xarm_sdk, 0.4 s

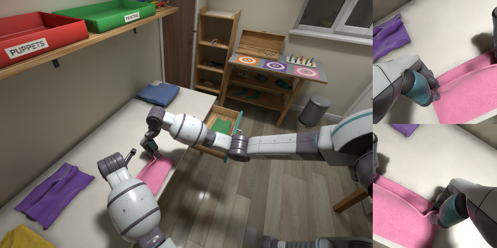R 827 -169 847, -46 11 -88, 88 0 -47, 0, tips 20 48 154, 31 66 156, 4 62 154. L 828 45 847, -47 -10 -88, -88 1 47, 0, tips 20 -45 153, 31 -63 154, 8 -63 155. Base. Camera 462 324 1649, 26 -68 -68, -92 -39 4
right.set_servo_cartesian([826.8, -168.9, 847.2, -152.0, -5.6, 86.7])
right.set_gripper_position(0)
right.move_thumb(19.7, 47.5, 154.0)
right.move_index(31.0, 65.8, 155.8)
right.move_middle(4.4, 61.5, 153.6)
left.set_servo_cartesian([827.6, 45.2, 846.9, 151.7, -5.4, -87.9])
left.set_gripper_position(0)
left.move_thumb(20.2, -45.4, 153.4)
left.move_index(30.7, -63.0, 154.2)
left.move_middle(7.9, -62.8, 155.0)
base.move(0.0, 0.0, 0.0)

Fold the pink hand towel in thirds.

right.set_servo_cartesian([825.3, -169.0, 847.6, -152.2, -5.7, 86.7])
right.move_thumb(26.4, 88.0, 134.8)
right.move_index(28.4, 37.8, 142.5)
right.move_middle(6.8, 50.1, 147.4)
left.set_servo_cartesian([827.1, 45.1, 847.8, 152.0, -5.4, -87.9])
left.set_gripper_position(1)
left.move_thumb(26.0, -83.7, 136.0)
left.move_index(28.2, -40.1, 143.1)
left.move_middle(6.8, -50.2, 148.1)
base.move(-0.1, 0.0, 0.0)
